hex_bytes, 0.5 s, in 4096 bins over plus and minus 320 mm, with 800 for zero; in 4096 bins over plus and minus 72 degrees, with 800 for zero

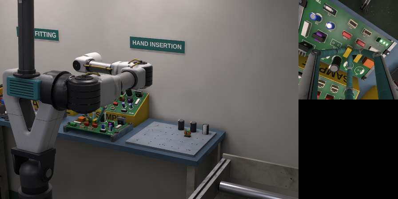R -264 755 2070, 1 100 -1, -89 1 46, 12, tips 0 -16 199, 6 9 197, -5 9 197. Base. Camera 1604, 0 30 95, 100 0 0

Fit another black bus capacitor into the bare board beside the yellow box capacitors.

800800800800800800D0D8007CC80985681A80C7A681A80C800800800
